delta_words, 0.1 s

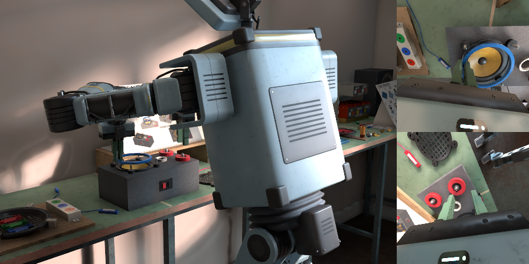R -56 387 1613, 0 100 -1, 42 -1 -91, 39. L -272 424 1519, 0 100 0, 88 0 48, 6. Base. Camera 576, 0 22 98, 100 0 0

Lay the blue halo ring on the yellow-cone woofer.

R right 0 L right 2 down 7 tipaway 0 close 6
